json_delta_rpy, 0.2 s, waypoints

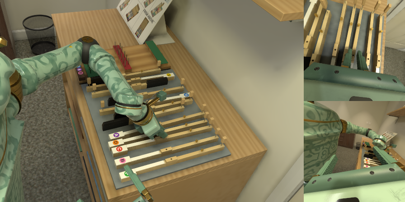R 396 -61 241, -41 91 -7, 83 41 38, 110. L 584 235 65, 59 14 -80, 24 -97 1, 16. Base. Camera 399 -382 814, 16 71 -69, 99 -12 10

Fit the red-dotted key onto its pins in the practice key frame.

{"right": {"position": {"x": -0.1, "y": 0.0, "z": 0.0}}, "left": {"position": {"x": -0.3, "y": 0.5, "z": -10.7}, "rotation": {"roll": 0.4, "pitch": 0.1, "yaw": 0.0}}, "base": {"forward": -0.1, "left": 0.0, "turn_left": 0.0}}
